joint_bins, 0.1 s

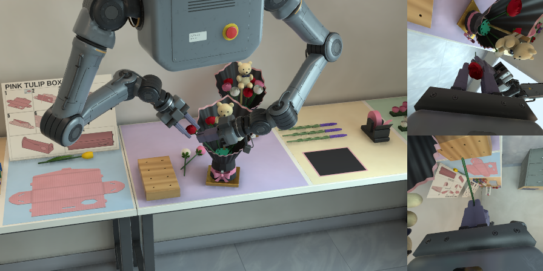R joints 13 51 -121 113 53 5 1, 116 -66 241, 52 77 -37, -86 46 -23, 3. L joints -8 31 -49 127 -62 -45 -55, 121 -32 274, -13 -62 -78, 7 -79 61, 30. Torso joints 659. Base. Camera -1434 636 1227, 79 -36 -50, -41 -91 1

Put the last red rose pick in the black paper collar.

128 128 128 128 128 128 128 48 128 128 128 128 128 128 128 70 128 128 128 128
